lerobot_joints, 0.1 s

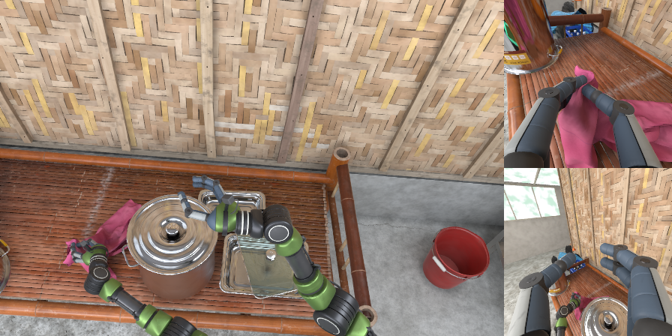R joints -59 109 36 41 -60 66, 450 496 833, 59 81 4, 81 -59 0, 35, tips 0 -27 146, 12 26 147, -12 26 146. L joints 62 61 39 58 -55 45, 579 963 193, 49 76 -42, 84 -54 0, 0, tips 0 -1 144, 12 -10 150, -12 -18 144. Torso joints 149. Camera -176 384 1783, 60 -3 -80, 4 -100 7
{"right_j1.pos": -59.2, "right_j2.pos": 108.8, "right_j3.pos": 36.0, "right_j4.pos": 41.0, "right_j5.pos": -59.8, "right_j6.pos": 66.3, "right_grip.pos": 28, "right_thumb_x.pos": 0.0, "right_thumb_y.pos": -26.7, "right_thumb_z.pos": 145.8, "right_index_x.pos": 11.5, "right_index_y.pos": 25.8, "right_index_z.pos": 146.9, "right_middle_x.pos": -11.5, "right_middle_y.pos": 25.5, "right_middle_z.pos": 146.2, "left_j1.pos": 61.6, "left_j2.pos": 61.4, "left_j3.pos": 39.4, "left_j4.pos": 57.9, "left_j5.pos": -55.0, "left_j6.pos": 45.2, "left_grip.pos": 0, "left_thumb_x.pos": 0.0, "left_thumb_y.pos": -1.2, "left_thumb_z.pos": 144.1, "left_index_x.pos": 11.5, "left_index_y.pos": -9.7, "left_index_z.pos": 149.9, "left_middle_x.pos": -11.5, "left_middle_y.pos": -18.4, "left_middle_z.pos": 144.2, "t1.pos": 148.7}

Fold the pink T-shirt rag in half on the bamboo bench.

{"right_j1.pos": -59.2, "right_j2.pos": 108.8, "right_j3.pos": 36.0, "right_j4.pos": 41.0, "right_j5.pos": -59.8, "right_j6.pos": 66.4, "right_grip.pos": 28, "right_thumb_x.pos": 0.0, "right_thumb_y.pos": -26.4, "right_thumb_z.pos": 145.7, "right_index_x.pos": 11.5, "right_index_y.pos": 26.5, "right_index_z.pos": 146.6, "right_middle_x.pos": -11.5, "right_middle_y.pos": 25.8, "right_middle_z.pos": 146.6, "left_j1.pos": 61.7, "left_j2.pos": 65.1, "left_j3.pos": 28.3, "left_j4.pos": 62.1, "left_j5.pos": -48.3, "left_j6.pos": 37.8, "left_grip.pos": 0, "left_thumb_x.pos": 0.0, "left_thumb_y.pos": -12.4, "left_thumb_z.pos": 137.9, "left_index_x.pos": 11.5, "left_index_y.pos": 11.3, "left_index_z.pos": 140.8, "left_middle_x.pos": -11.5, "left_middle_y.pos": -17.3, "left_middle_z.pos": 143.7, "t1.pos": 148.7}
